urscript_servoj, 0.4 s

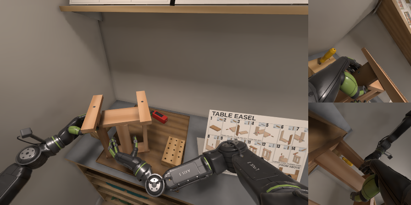R joints 51 27 -103 110 -60 -61 14, 466 36 160, 99 -4 14, 4 100 -1, 72, tips 15 4 124, 21 91 125, 4 91 125, -13 90 121, -27 89 109. L joints 21 46 -26 99 128 -29 13, 514 137 253, -1 -100 0, -100 1 -2, 53, tips 15 -14 124, 21 -82 125, 4 -82 126, -12 -82 122, -27 -77 109. Torso joints 458. Base. Head -13 38. Camera 107 -18 640, 77 -17 -61, -22 -98 0
servoj([0.8934, 0.4637, -1.7931, 1.9174, -1.0389, -1.0583, 0.2410]) # right
rq_move(64) # right
set_thumb([0.015, 0.004, 0.124]) # right
set_index([0.021, 0.091, 0.125]) # right
set_middle([0.004, 0.091, 0.125]) # right
set_ring([-0.013, 0.090, 0.121]) # right
set_little([-0.027, 0.089, 0.109]) # right
servoj([0.3641, 0.7984, -0.4506, 1.7322, 2.2357, -0.5115, 0.2263]) # left
rq_move(114) # left
set_thumb([0.015, -0.014, 0.124]) # left
set_index([0.021, -0.082, 0.125]) # left
set_middle([0.004, -0.082, 0.126]) # left
set_ring([-0.012, -0.082, 0.122]) # left
set_little([-0.027, -0.077, 0.109]) # left
set_torso([0.458])
set_base([0.000, 0.000, 0.0000])
set_head([-0.2222, 0.6586])

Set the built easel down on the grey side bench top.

servoj([0.9583, 0.4524, -1.7714, 1.8297, -1.0049, -0.9925, 0.3141]) # right
rq_move(63) # right
set_thumb([0.015, 0.003, 0.124]) # right
set_ring([-0.012, 0.091, 0.121]) # right
set_little([-0.028, 0.093, 0.108]) # right
servoj([0.3637, 0.7996, -0.4506, 1.7332, 2.2363, -0.5112, 0.2282]) # left
rq_move(153) # left
set_thumb([0.018, -0.066, 0.104]) # left
set_index([0.020, -0.052, 0.118]) # left
set_middle([0.004, -0.064, 0.121]) # left
set_ring([-0.012, -0.074, 0.121]) # left
set_base([0.000, 0.000, 0.0003])
